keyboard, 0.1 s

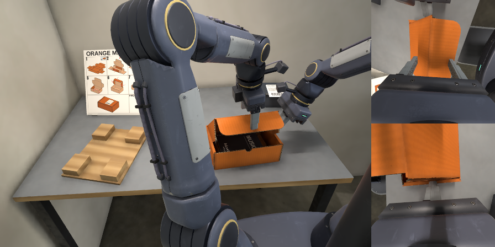R 281 508 664, -43 90 7, -12 -14 98, 0. L 167 408 604, 12 97 21, 12 19 -97, 80. Base. Camera 596, -4 58 82, 100 6 0

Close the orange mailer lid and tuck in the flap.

L> f9 w2 x1
